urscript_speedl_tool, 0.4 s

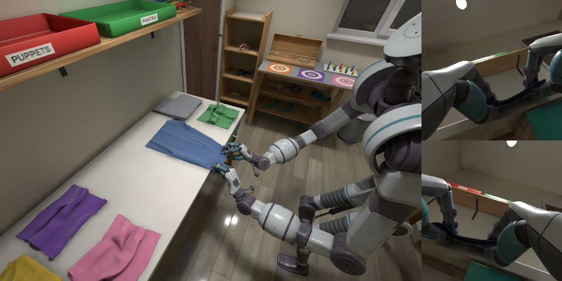R 108 833 798, -99 14 7, -13 -99 7, 0, tips 21 37 153, 29 57 153, 4 59 153. L 65 838 696, -70 13 70, 14 99 -5, 2, tips 20 -38 154, 29 -58 153, 3 -62 155. Base. Camera 1649, 3 68 73, 100 -4 0

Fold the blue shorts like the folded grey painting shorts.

speedl(in_tool([0.000, 0.000, -0.001, 0.00, 0.00, 0.00]), a=5) # right
rq_move(255) # right
set_thumb([0.000, 0.000, 0.000]) # right
set_index([0.000, -0.002, 0.000]) # right
set_middle([0.000, 0.000, 0.000]) # right
speedl(in_tool([0.001, 0.001, -0.002, 0.00, 0.00, 0.00]), a=5) # left
rq_move(255) # left
set_thumb([0.000, 0.000, 0.000]) # left
set_index([0.000, 0.000, 0.000]) # left
set_middle([0.000, 0.000, 0.000]) # left
set_base([0.000, 0.000, 0.000])
